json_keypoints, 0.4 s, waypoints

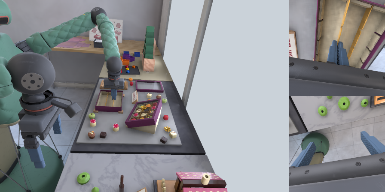R 545 -564 1051, 0 0 -100, 0 -100 0, 110. L 671 -7 869, 0 0 -100, -100 0 0, 2. Base. Camera 745 -923 1428, 10 86 -50, 99 -6 9
{"right": {"points": [545.2, -564.4, 1171.4, 544.9, -499.2, 1051.5, 544.9, -629.2, 1051.3]}, "left": {"points": [671.0, -6.3, 988.9, 660.0, -6.7, 868.9, 681.9, -6.8, 868.9]}, "base": [0.0, 0.0, 0.000]}

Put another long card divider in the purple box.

{"right": {"points": [544.9, -563.9, 1171.6, 544.8, -498.9, 1051.7, 544.7, -628.9, 1051.6]}, "left": {"points": [670.4, -5.8, 975.2, 660.2, -6.3, 855.2, 680.2, -6.3, 855.2]}}
